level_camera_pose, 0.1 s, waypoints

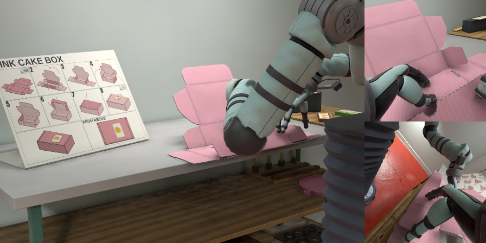R 318 342 1596, -4 100 4, -82 -1 -57, 81, tips 13 -11 103, 18 89 104, 4 90 105. L 181 366 1587, 42 87 27, 56 -1 -83, 28, tips 13 -19 104, 18 -59 106, 3 -59 105. Base. Camera 385, 0 20 98, 100 2 0
R580586649496600504418499443081t500500500i500500500m500500500 L545591647542587527556499417028t500500500i500500500m500500500 B500500500

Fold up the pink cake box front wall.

R584583646498598517418508444081t501500500m494499501 L545594646544586526557496418032m497492504
